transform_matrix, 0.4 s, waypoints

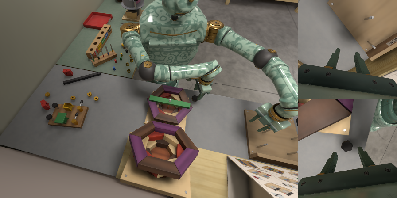R 416 141 83, -1 0 -100, -100 -6 1, 58. L 643 355 146, 0 -1 -100, 93 37 0, 41. Base. Camera 852 -160 790, -50 2 -87, 4 100 -1
right matrix: 0.064 -0.998 -0.007 0.416 -0.998 -0.064 -0.001 0.141 0.000 0.007 -1.000 0.083; gripper: 0.058
left matrix: -0.368 0.930 0.000 0.643 0.930 0.368 -0.006 0.355 -0.006 -0.002 -1.000 0.146; gripper: 0.041
base: 0.000 0.000 0.000

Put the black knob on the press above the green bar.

right matrix: 0.066 -0.998 -0.005 0.417 -0.998 -0.066 0.004 0.142 -0.005 0.005 -1.000 0.031
left matrix: -0.368 0.930 0.002 0.643 0.930 0.368 -0.004 0.354 -0.005 0.000 -1.000 0.145
